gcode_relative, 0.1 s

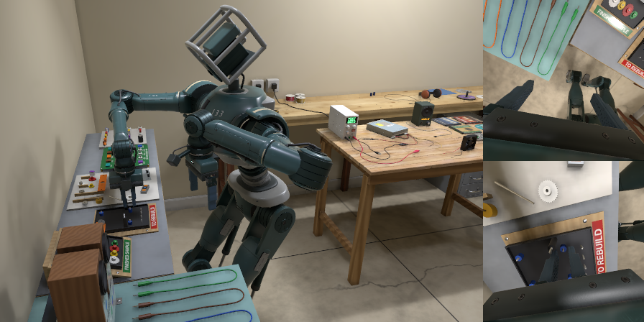R 408 -88 49, 0 0 -100, -97 26 0, 20. L 284 289 232, 0 0 -100, 0 -100 0, 110. Base. Camera 647 1144 755, -45 -79 -41, -87 49 0

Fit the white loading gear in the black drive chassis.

T1 G91 G1 X-1.7 Y-7.9 Z12.3 A0.0 B0.0 C-0.2 S23.0
